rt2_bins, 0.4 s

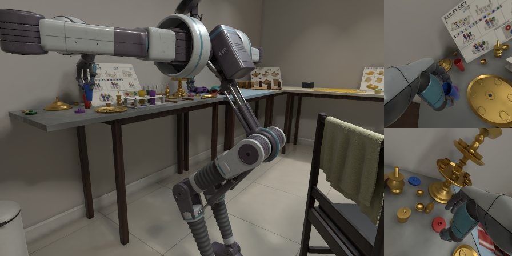R 722 -692 892, 1 -1 -100, 83 -56 2, 60, tips 21 18 153, 34 98 154, 9 98 155. L 635 278 962, 0 0 -100, -100 -4 0, 32, tips 21 -31 153, 34 -84 154, 8 -84 154. Base. Camera -550 932 1047, 60 -77 -24, -79 -61 0

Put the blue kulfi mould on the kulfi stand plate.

0 128 128 128 128 128 128 126 128 128 128 128 128 128 128 128 128 117 55 132 128 127 150 217 128 128 128 128 128 128 128 128 128 128 128 128
